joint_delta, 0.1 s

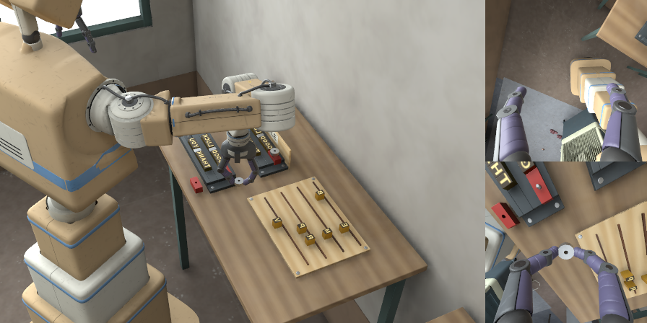R joints 96 52 -117 118 -69 -8 -147, 318 -333 75, 0 -1 -100, 52 -86 1, 19, tips 0 -18 145, 0 17 145. L joints 136 41 -123 117 -74 29 -109, 347 299 275, 0 0 -100, 0 -100 0, 126, tips 0 75 146, 0 -74 147. Torso joints 547. Base. Camera -629 -1043 1239, 59 44 -68, 59 -81 0

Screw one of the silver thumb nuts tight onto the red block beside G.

R500404504445510526389485t500517493i500474488 L500501500501500500500500
